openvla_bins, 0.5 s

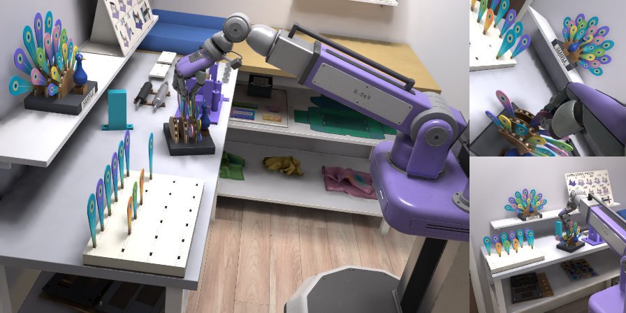R -129 -164 1358, -16 73 66, -96 5 -29, 0, tips 15 42 122, 24 54 121, 6 54 122, -8 29 64, -17 31 56. Base. Camera 698, 11 -85 -51

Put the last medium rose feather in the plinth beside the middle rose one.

128 129 129 128 128 128 0 128 128 128 128 128 128 128 128 128 128 128 128 128 128 128 128 128 128
